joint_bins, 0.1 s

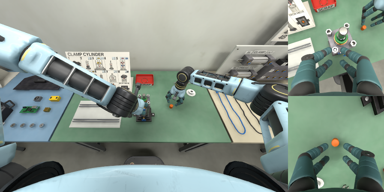R joints 77 43 -97 88 86 -75 -15, 488 -200 58, -7 5 -100, 49 87 1, 35, tips 19 -26 131, 19 26 131, -19 26 131, -19 -26 131. L joints 124 21 -123 136 -112 56 12, 370 27 187, 43 -15 -89, -33 -95 0, 20, tips 19 18 131, 19 -17 131, -19 -17 131, -19 18 131. Torso joints 780. Base. Head 0 54. Camera 127 -1 620, 58 0 -81, 0 -100 0

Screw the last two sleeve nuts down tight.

128 128 128 128 128 128 128 81 128 128 128 128 128 128 128 128 128 128 128 128 128 128 128 128 128 128 128 39 128 126 128 128 130 128 128 130 128 128 127 128 128 128 128 128 128 128
